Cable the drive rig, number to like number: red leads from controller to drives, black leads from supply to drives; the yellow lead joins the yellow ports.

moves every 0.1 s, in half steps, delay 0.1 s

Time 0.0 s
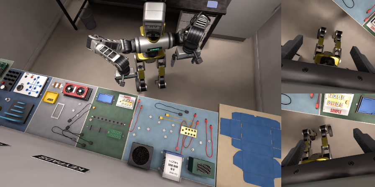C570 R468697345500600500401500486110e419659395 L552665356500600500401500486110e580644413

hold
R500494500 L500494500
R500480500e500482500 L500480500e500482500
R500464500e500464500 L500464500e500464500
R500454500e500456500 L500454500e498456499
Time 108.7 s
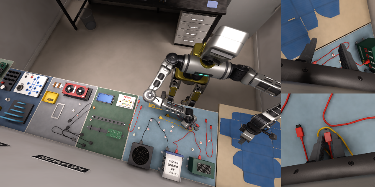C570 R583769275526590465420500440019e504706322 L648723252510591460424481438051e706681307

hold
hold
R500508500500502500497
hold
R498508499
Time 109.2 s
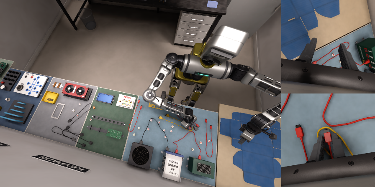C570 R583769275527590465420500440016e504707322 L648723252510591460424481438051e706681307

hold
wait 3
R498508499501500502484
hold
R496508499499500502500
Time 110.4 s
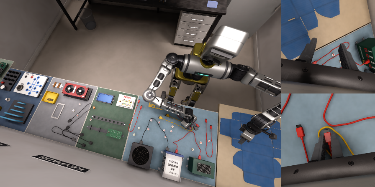C570 R584769275527590465420501440014e503707322 L648723252510591460424481438051e706681307

R485468502500506500500e488474505 L500502500501502498500
R474448505500512500500 L497502503501506498500
R458446502500520500500 L491504508501506498500
R447456495500526500500 L486508511501504498500
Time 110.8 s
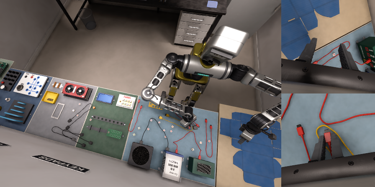C570 R579761276524590463416500445014e501702324 L647723252510591460422482440051e706681307

R441470487500532500500 L478512512501502496500
R441482481500534500500 L473514515
R438488478500536500500 L470516518501500496500
R434490483500536500500 L469518520e478488483
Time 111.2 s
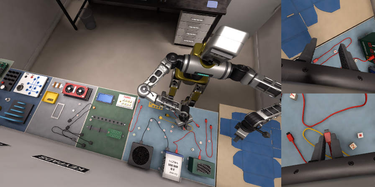C570 R566755273515590459406501467014e495699328 L642726255511591460421484441051e703681305

R430494490500536500500 L464520523501500496500
R426496495499536502500 L459520526
R425498499499534502500e473492528 L457522527501498496500
R431496501500532500500 L456524529501498496500
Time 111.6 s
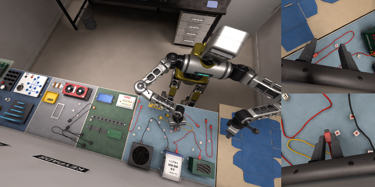C570 R551754271503590456400500494014e490698334 L634730261514591461421486440051e698679300

R446498501502524501500 L446530534504500495500
R466500501500516500500 L436534540504500495500
R484500499500508500500 L428538546502498494500e418496459
L423542548502498492500e401496461
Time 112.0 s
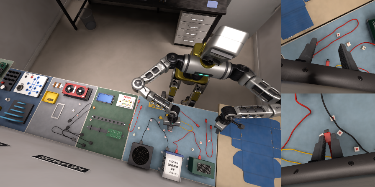C570 R540754271496590456401500511014e486697338 L622737269518591463421491439051e686678292

L421544550502498492500
L421542550504498493500
L423540550504498495500
L428538546502500494500
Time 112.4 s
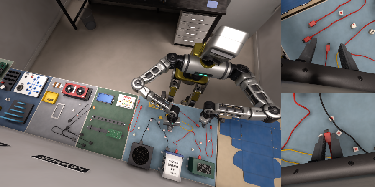C570 R540753271496590457401500511014e485697339 L604746280524590465422497438051e663679285

L446530534501500496500
L464520523501500498500
L482508511
L495502503
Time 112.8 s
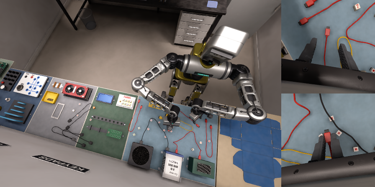C570 R540753271496590457401500511014e485697339 L594752287527590465422500438051e646684284

L500500500502500501500
hold
hold
L509512492500498500493e506498500
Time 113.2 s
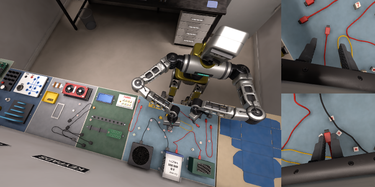C570 R540753271496590457401500511014e485697339 L594752287527590466422500438051e645684284

L515526484500496500479
L522542473500494500500
L527554471500492500495
L521554477500494500500
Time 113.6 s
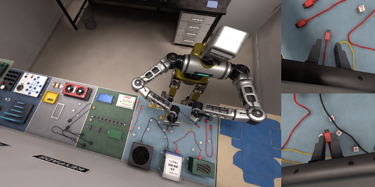C570 R540753271496590457401500511014e485697339 L597759283528590467424500435025e647686283

L513546485500496500500
L506536493
L502526499
L499518502
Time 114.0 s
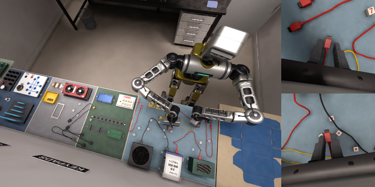C570 R540753271496590457401500511014e485697339 L600768280530590468426500433025e649692282

L498510499
L500504500
hold
hold
L500502500500500500475
